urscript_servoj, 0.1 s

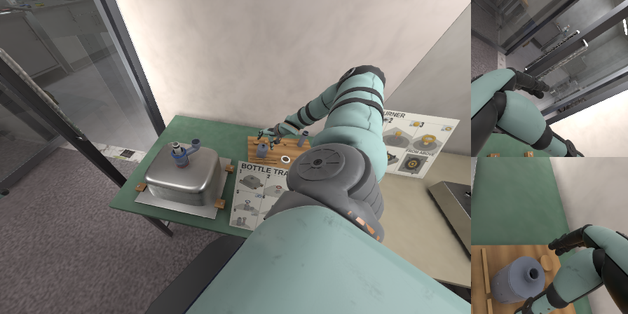R joints 54 95 -112 85 -100 -10 -144, 347 -601 116, 0 1 -100, 99 -13 0, 81, tips 13 -9 104, 18 87 105, 3 89 105. L joints 15 33 -6 131 47 -54 131, 479 149 433, 43 -90 10, -88 -39 27, 81, tips 13 10 103, 18 -89 104, 3 -89 105. Torso joints 324. Base. Head -46 49. Camera 71 -57 708, 42 -47 -78, -72 -70 4
servoj([0.9443, 1.6642, -1.9626, 1.4919, -1.7480, -0.1829, -2.5175]) # right
rq_move(0) # right
set_thumb([0.013, -0.009, 0.104]) # right
set_index([0.018, 0.087, 0.105]) # right
set_middle([0.003, 0.089, 0.105]) # right
servoj([0.2677, 0.5753, -0.1108, 2.2903, 0.8230, -0.9372, 2.2828]) # left
rq_move(0) # left
set_thumb([0.013, 0.010, 0.103]) # left
set_index([0.018, -0.089, 0.104]) # left
set_middle([0.003, -0.089, 0.105]) # left
set_torso([0.324])
set_base([0.000, 0.000, 0.0000])
set_head([-0.8022, 0.8525])

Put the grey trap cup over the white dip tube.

servoj([0.8604, 1.5882, -1.8917, 1.4204, -1.5985, -0.1842, -2.6567]) # right
rq_move(18) # right
set_thumb([0.013, -0.005, 0.104]) # right
set_index([0.018, 0.084, 0.106]) # right
set_middle([0.003, 0.085, 0.105]) # right
set_base([0.000, 0.000, -0.0001])
set_head([-0.8011, 0.8520])
